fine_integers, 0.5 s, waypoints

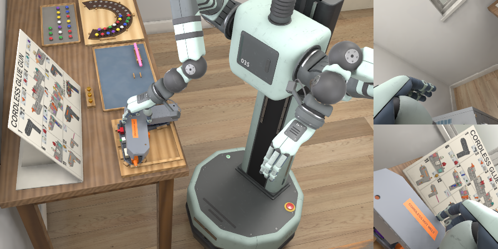R 477 -151 102, 3 -16 -99, 82 -56 12, 40, tips 14 4 105, 14 74 106, 6 38 52, -8 36 46. L 419 311 305, 0 0 -100, -100 0 0, 81, tips 13 10 103, 18 -89 104, 3 -90 105, -11 -90 102. Base. Camera 1031 609 1096, -49 -48 -73, -73 68 4
47673,-15133,10235,26379,13869,-673,3988,1418,358,10522,1429,7433,10612,550,3778,5244,-838,3601,4646,41893,31057,30507,22167,-22218,2,8060,1264,1031,10331,1773,-8902,10426,337,-8951,10525,-1054,-9014,10209,0,0,0

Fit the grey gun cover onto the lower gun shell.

53352,-20650,10767,27242,15477,196,2440,1601,3872,9920,1583,4019,9957,550,3729,5312,-836,3605,4636,41882,30987,30527,22163,-22212,1,8060,1259,1028,10332,1776,-8900,10427,337,-8949,10526,-1057,-9013,10209,0,10,2
